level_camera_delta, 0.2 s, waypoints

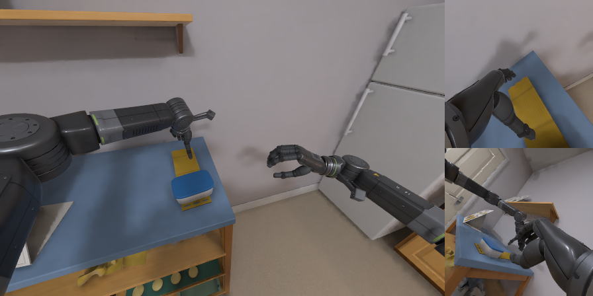R 159 336 364, -86 50 11, -50 -87 7, 35, tips 15 22 124, 20 72 125, 4 71 125, -13 72 121, -27 74 109. L -148 378 546, 0 100 0, 31 0 -95, 96, tips 15 25 115, 21 -119 116, 4 -119 117, -13 -120 114, -28 -117 93. Base. Head 5 28. Camera 1323, -1 57 82, 100 1 0

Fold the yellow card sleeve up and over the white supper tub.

R501498497500500500499t500500500i500499500r500500500l500500500 L500497497500500500500t500500500i500500500m500499501r500500500l500500500 B524511498
